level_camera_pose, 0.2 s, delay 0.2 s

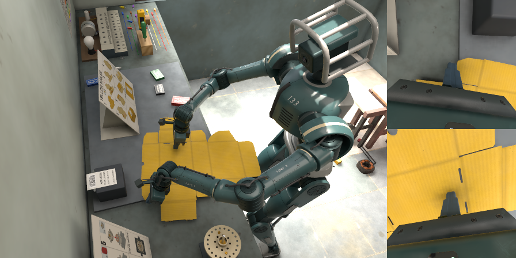R -61 1120 905, -19 98 -2, -8 1 100, 0. L -154 1108 619, -39 92 -3, -6 0 100, 0. Base. Camera 1148, 1 74 67, 100 -2 0
R485780476481598498492501600000 L461777405461592497494500600000 B500500500

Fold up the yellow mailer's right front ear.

R485782476482598498492500600000 L461781406461592497494501600000
